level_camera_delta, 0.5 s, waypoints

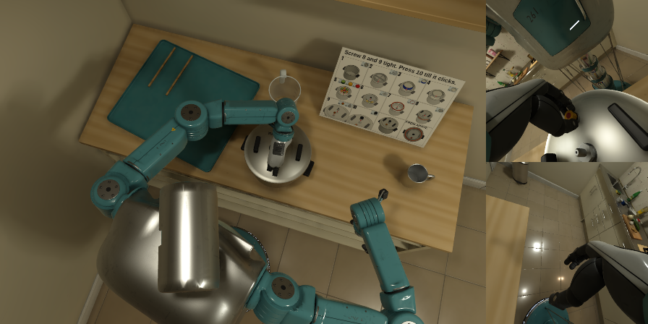R 303 1158 132, -16 95 26, 53 30 -79, 66, tips 15 6 124, 21 88 125, 4 88 125. L 47 1207 374, 0 100 0, 18 0 98, 14, tips 14 -31 124, 23 -59 125, 6 -61 125. Base. Camera 1395, -5 95 30, 100 5 0

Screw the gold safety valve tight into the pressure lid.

R500500500500500500499t499499500i500500500m500500500 L500500502500500500506t500502500i501497500m501496500 B500500500
